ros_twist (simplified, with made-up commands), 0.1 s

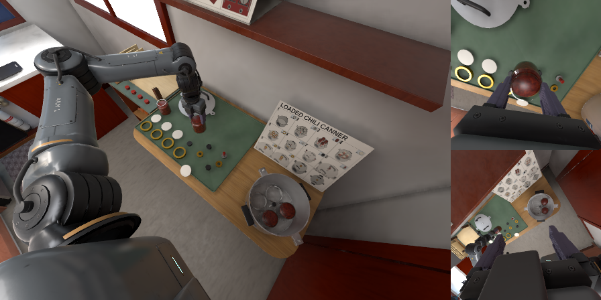R 450 -13 747, 16 11 -98, -31 -94 -16, 94. L 425 482 212, 0 1 -100, 35 -94 -1, 59. Base. Head 47 63. Camera 203 46 792, 31 33 -89, 73 -68 0

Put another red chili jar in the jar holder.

right_twist: {linear: {x: 0.000, y: 0.000, z: 0.000}, angular: {x: 0.00, y: 0.00, z: 0.00}}
right_gripper: {position: 0.094}
left_twist: {linear: {x: 0.023, y: -0.262, z: 0.077}, angular: {x: 0.00, y: 0.00, z: 0.00}}
left_gripper: {position: 0.049}
cmd_vel: {linear: {x: 0.000, y: 0.000}, angular: {z: 0.00}}
head: {pan: 0.00, tilt: 0.00}
